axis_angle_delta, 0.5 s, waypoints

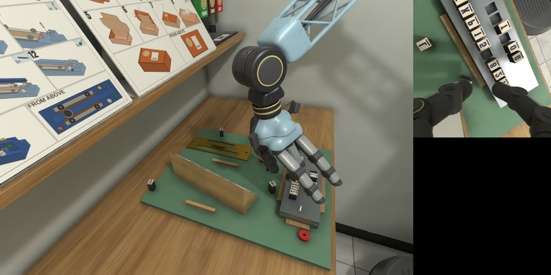R 717 134 104, -25 -7 -97, -83 53 18, 25, tips 0 -25 176, 30 123 159, 0 23 178, -30 122 159. Camera 696 590 511, 37 -74 -56, -91 -40 -8

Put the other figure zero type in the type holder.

position: 2.1 -0.2 -2.6; rotation: -0.45 0.27 -0.85 20.2; gripper: 2.5; thumb: 0.0 0.0 0.0; index: 0.0 0.2 -0.1; middle: 0.0 0.0 -0.1; ring: 0.0 0.2 -0.2
